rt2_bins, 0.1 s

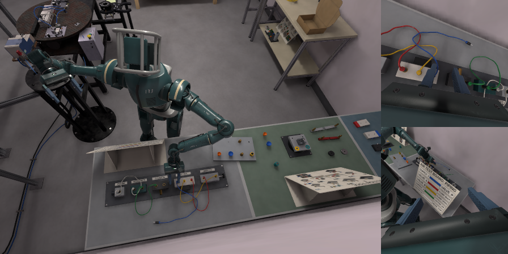R 331 -262 1361, 35 74 -58, 93 -19 32, 110. L 460 340 994, 58 22 -79, 51 -85 14, 38. Base. Camera 665 489 2099, -46 -15 -88, -36 93 3

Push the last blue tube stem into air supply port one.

0 128 128 128 128 128 128 0 137 128 130 117 131 140 155 128 128 128
